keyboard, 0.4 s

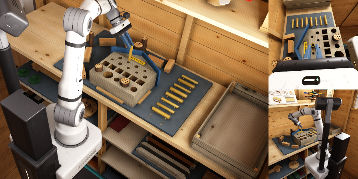R 60 946 1242, 54 75 -38, -57 0 -82, 13. Base. Camera 2049, 6 71 70, 100 -9 0

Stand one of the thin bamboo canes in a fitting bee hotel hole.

> a7 f10 w12 k2 l2 x13
